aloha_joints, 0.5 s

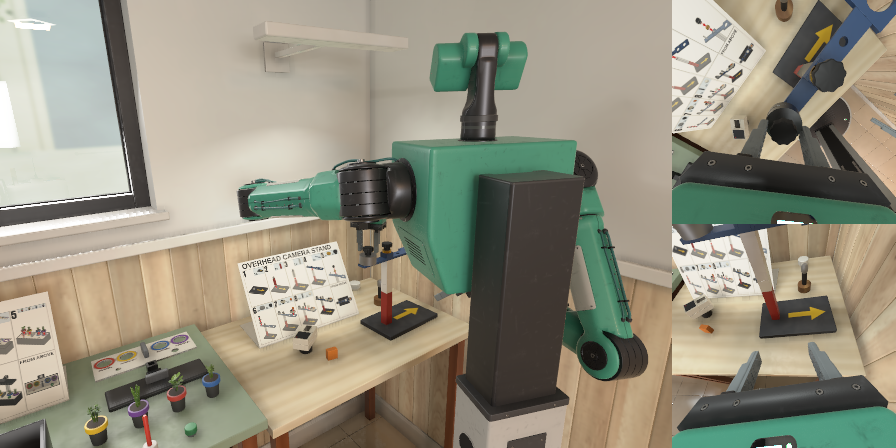R joints -36 -4 -9 138 16 -58 148, 358 -116 196, 66 39 -64, 50 -86 0, 69. L joints 78 35 -86 114 -101 91 39, 496 102 329, 1 1 -100, -64 -77 -1, 47. Torso joints 804. Base. Camera -729 503 766, 94 -22 -26, -24 -97 -3
[1.362, 0.603, -1.509, 1.995, -1.762, 1.594, 0.687, 0.43, -0.622, -0.069, -0.152, 2.404, 0.283, -1.017, 2.587, 0.63, 0.804, 0.000, 0.000, 0.000]

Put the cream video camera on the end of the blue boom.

[1.410, 0.646, -1.457, 2.052, -1.709, 1.624, 0.700, 0.43, -0.623, -0.070, -0.153, 2.405, 0.281, -1.017, 2.587, 0.63, 0.804, 0.000, 0.000, 0.000]
